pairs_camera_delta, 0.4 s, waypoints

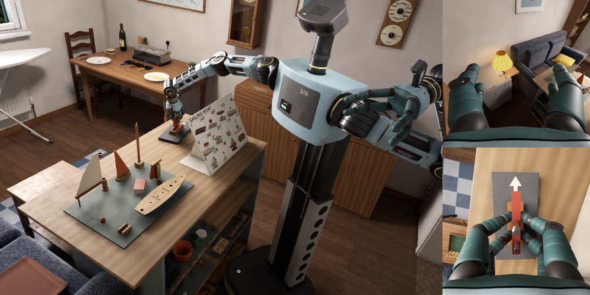R -252 -169 1756, 5 62 78, 95 20 -23, 5, tips 19 -11 130, 19 11 131, -19 10 131, -19 -11 130. L 323 -62 665, -89 42 -18, -40 -54 74, 112, tips 19 66 131, 19 -66 131, -19 -66 131, -19 66 131. Base. Camera 924, 8 -84 -54

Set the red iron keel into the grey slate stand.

R: position x=+0 y=+0 z=+2 rotation rx=+0.3 ry=-0.1 rz=+0.1 grip=-5 thumb thumb_x=+0 thumb_y=+19 thumb_z=-10 index index_x=+0 index_y=-33 index_z=-23 middle middle_x=+0 middle_y=-32 middle_z=-21 ring ring_x=+0 ring_y=+30 ring_z=-19 | L: position x=+0 y=+1 z=-1 rotation rx=+0.1 ry=-0.1 rz=+0.1
